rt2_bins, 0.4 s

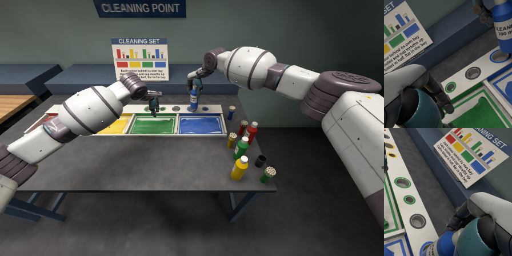R 937 -17 183, -1 1 -100, 78 63 0, 42, tips 21 27 153, 30 89 154, 6 89 154. L 818 210 134, 0 0 -100, -100 0 0, 19, tips 21 -38 154, 30 -78 155, 6 -78 155. Base. Head 0 46. Camera 202 0 634, 70 0 -72, 0 -100 0

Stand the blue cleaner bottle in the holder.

0 140 140 122 128 128 118 197 128 128 128 128 128 128 128 128 128 128 128 128 128 128 128 214 128 128 128 128 128 128 128 128 128 128 128 128 128 128
